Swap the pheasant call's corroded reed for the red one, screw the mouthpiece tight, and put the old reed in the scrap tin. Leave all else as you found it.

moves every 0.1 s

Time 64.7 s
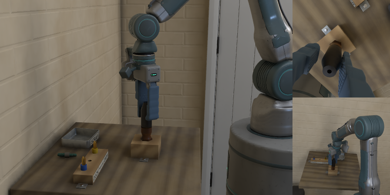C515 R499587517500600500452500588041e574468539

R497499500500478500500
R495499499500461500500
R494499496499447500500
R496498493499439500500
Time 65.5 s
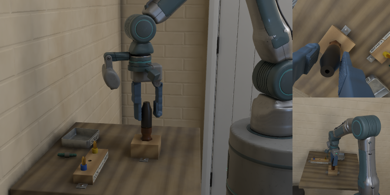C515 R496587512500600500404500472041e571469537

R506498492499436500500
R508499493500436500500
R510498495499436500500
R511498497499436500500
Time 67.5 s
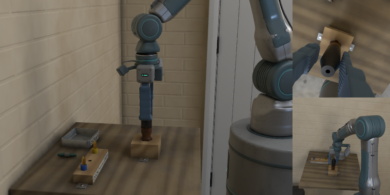C515 R501587518500600500500500600041e575468539

R499498499500484501500
R500499500500496500500
hold
hold
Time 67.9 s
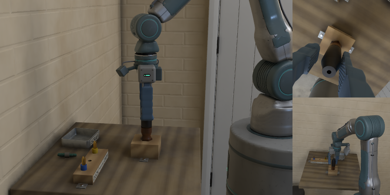C515 R500587517500600500492500600041e575468539

R502498500500500500460
hold
hold
R501499501
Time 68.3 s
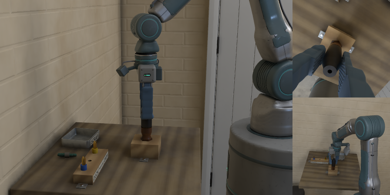C515 R501587517500600500492500600030e575468539

R501499501499503500500
R503499500500515500500
R505499500500530501500
R507499498500546501500
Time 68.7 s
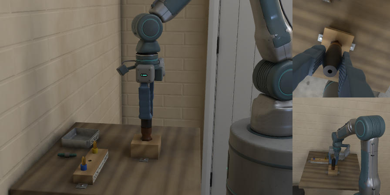C515 R502587517500600500519500598030e576468539

R508499497500557500500
R508499496500563500500
R507499495500564500500
R505499494500564500500
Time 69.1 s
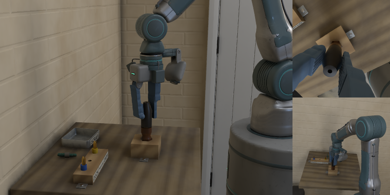C515 R504587515500600500587500549030e578467539

R504499493500564500500
R502499492500564500500
R500499492500564500500
R498499493500564500500
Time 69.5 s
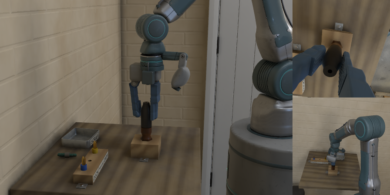C515 R504587512500600500593500464030e577467538

R497499494500565500500
R496499495500565500500
R495499497500564500500
R494500498500564500500
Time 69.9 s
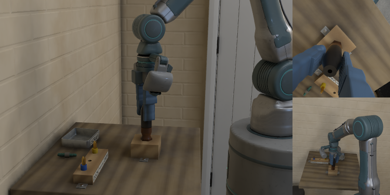C515 R502587510500600500530500405030e575468537

R493500500501564500500
R493500501501564500500
R494499503500564500500
R495499505500564500500
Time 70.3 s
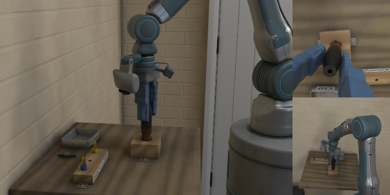C515 R499587510500600500445500416030e573469536

R496499507500564500500
R497500507501564500500
R499500508501564500500
R501499509501564500500
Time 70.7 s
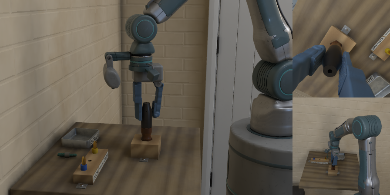C515 R497587513500600500401500490030e572469537

R502499509500564500500
R504499508500564499500
R505499507501563499500
R506499506501555499500
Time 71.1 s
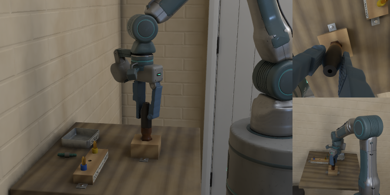C515 R498587516500600500428500570030e573469538

R506499504500543500500
R504499503500525500500
hold
hold
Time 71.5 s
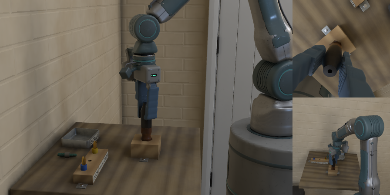C515 R499587517500600500453500588030e574468539

hold
R502499500500500500511
hold
hold
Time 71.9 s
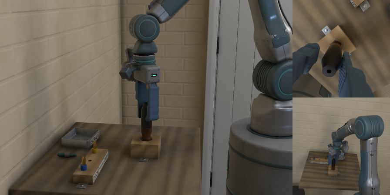C515 R499587517500600500453500588041e574468539

R501499501
R500499501500493500500
R497499501500480500500
R496499499500465500500
